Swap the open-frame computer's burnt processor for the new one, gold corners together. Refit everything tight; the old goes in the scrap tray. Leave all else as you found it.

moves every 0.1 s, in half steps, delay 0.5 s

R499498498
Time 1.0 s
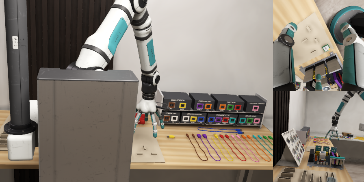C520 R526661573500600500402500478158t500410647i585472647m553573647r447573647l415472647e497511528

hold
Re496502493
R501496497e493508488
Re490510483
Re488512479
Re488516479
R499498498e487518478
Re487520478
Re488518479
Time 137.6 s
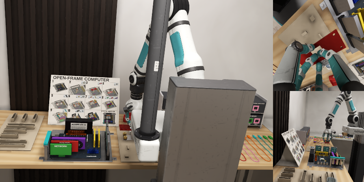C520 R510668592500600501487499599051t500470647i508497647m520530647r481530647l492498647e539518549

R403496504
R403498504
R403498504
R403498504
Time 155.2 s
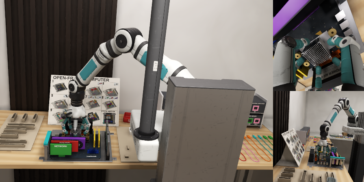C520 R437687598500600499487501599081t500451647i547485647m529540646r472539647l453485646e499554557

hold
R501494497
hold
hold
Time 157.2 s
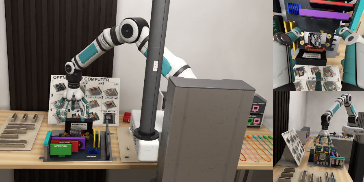C520 R431663597500600499421501561147t500418647i577475647m548566647r452566647l423475647e502544552

R467494491506466526500t500489492i511496492m507510492r493510492l489496492
R470492492506468529500t500489491i512496491m508510491r493510491l488496491
R471494494505468532500t500489490i513496491m508511491r492511491l487496491
R471496494503466533500t500490492i511496492m507509493r493509492l489497493
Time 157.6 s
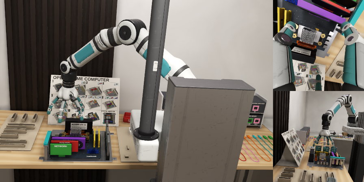C520 R424663596496600502410495542158t500406644i589471645m555575644r445575645l411471644e501545551

R475496494500468532500t500494495
R479496496500470532500i503499498
R482496497498470532500
R485496497495468531500
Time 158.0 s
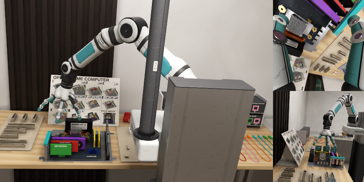C520 R415662595474596503405473515158t500391633i604466635m564588634r436588635l396466634e503541550

R483496498494468529500
R483496498494466529500
R486496496492466526500
R489496497492466521500
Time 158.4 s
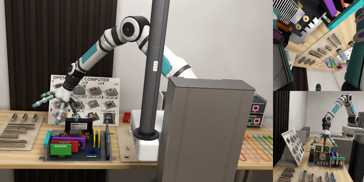C520 R409661594452588495413452493158t500383627i612463629m570596629r431595629l387464629e505542553

R490498499493466516500
R490498499494466510500
R495498499497476506500
R502498499499490503500
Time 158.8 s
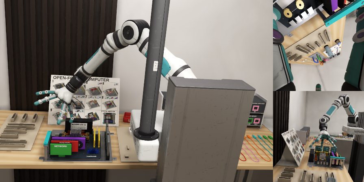C520 R404661593438575478429434476158t500383627i613463629m570596629r431595629l387464629e505548560

R503496498
hold
hold
R502524496
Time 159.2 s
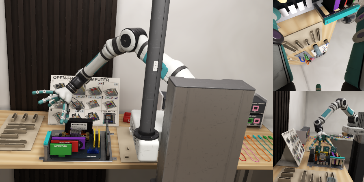C520 R402660593439567459443426463158t500383627i613463629m570596629r431595629l387464629e503558565

R503562494
R503574494
R502558496
R508532493
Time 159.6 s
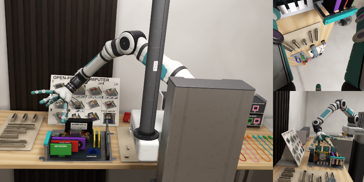C520 R402660593439567457445426462158t500383627i613463629m570596629r431595629l387464629e503558565

R514510487
R518498483
R520498483
R518498480
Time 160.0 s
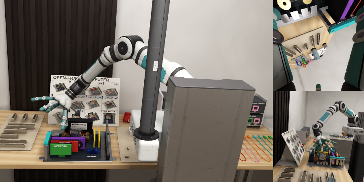C520 R402672592439567457445426462158t500383627i613463629m570596629r431595629l387464629e500567567

R513498474
R503498473
R494496474
R485496479498500501500
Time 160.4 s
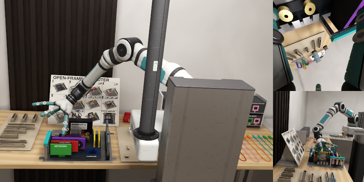C520 R404675591439567458445426461158t500383627i613463629m570596629r431595629l387464629e501564567

R478496483
R474496492
R474496506
R481496518
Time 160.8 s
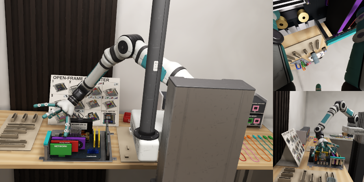C520 R406676587439568458444426461158t500382627i613463629m570596629r431595629l387464629e501562566

R488496528
R503498528
R515498526
R525500518t500493495
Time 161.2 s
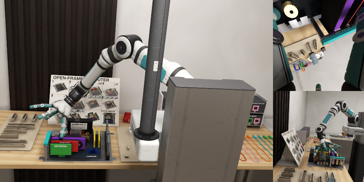C520 R402676583440568458443426463158t500383627i613463629m570596629r431595629l387464629e498564564

R530500508t500491493
R531500498t500490492
R528500488t500492493
R520498479
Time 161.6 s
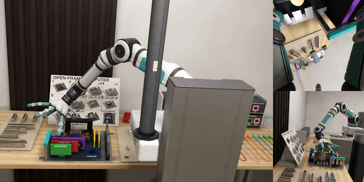C520 R399675588439567458445426463158t500389631i613463629m570596629r431595629l387464629e499567566

R511498475t500495495
R504498475
R495498475t500497496
R487498478
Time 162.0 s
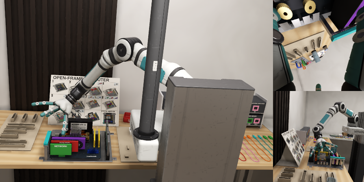C520 R404675591439567458446426461158t500383628i613463629m570596629r431595629l387464629e501564567

R480496482t500498497
R474496492
R474496506
R481496518t500497496
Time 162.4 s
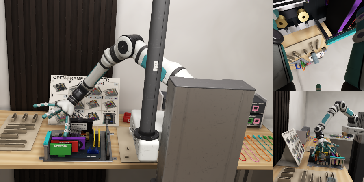C520 R406676586440568458444426461158t500381626i613463629m570596629r431595629l387464629e500562565

R488496528
R502498531
R516498528t500492494
R527500519t500491493
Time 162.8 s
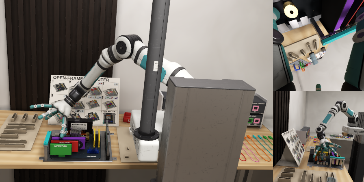C520 R402676583440568458443426463158t500383627i613463629m570596629r431595629l387464629e498564564

R532502507t500489492
R530500496t500491492
R525500488t500491492
R518498480
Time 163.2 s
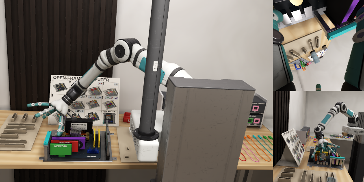C520 R399675588439567458445426463158t500388629i613463629m570596629r431595629l387464629e499567566

R512498477t500494493
R507498480
hold
Rt500495494
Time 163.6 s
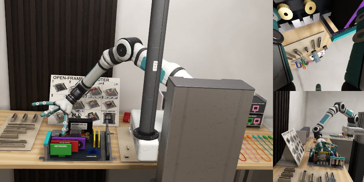C520 R404675591439567458446426461158t500383628i613463629m570596629r431595629l387464629e500565567

hold
R500496496
R499496494
R494496485
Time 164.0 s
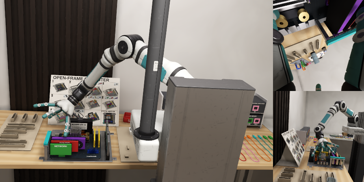C520 R406676587440568458444426461158t500382627i613463629m570596629r431595629l387464629e501562566

R488496479
R482496481
R477496488
R475496501
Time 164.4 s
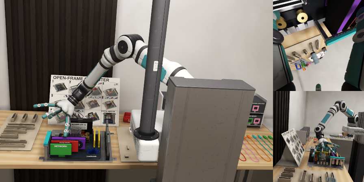C520 R406676587440568458444426462158t500383627i613463629m570596629r431595629l387464629e501562566

R478496513
R486496524
R498500529
R512500528t500490492
